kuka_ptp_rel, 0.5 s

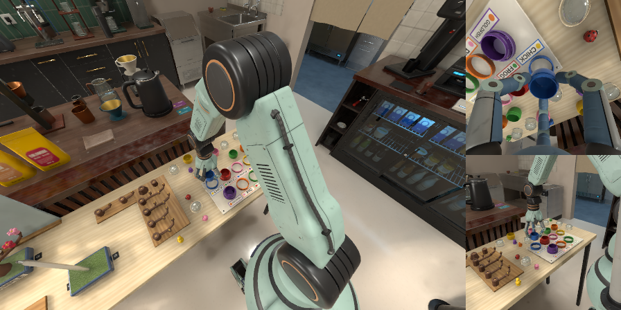R joints -6 29 114 -2 29 -20, 433 43 103, 0 0 -100, 89 45 0, 47, tips 0 -31 146, 27 15 146, -28 16 146. Torso joints 289. Base. Camera 35 169 754, 52 -34 -78, -54 -84 0

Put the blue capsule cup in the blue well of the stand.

PTP_REL {A1 0.27, A2 -0.05, A3 0.51, A4 0.05, A5 -0.47, A6 -0.30}
GRIP(31.8)
SET_middle({middle_x -0.9, middle_y -1.3, middle_z 0.5})
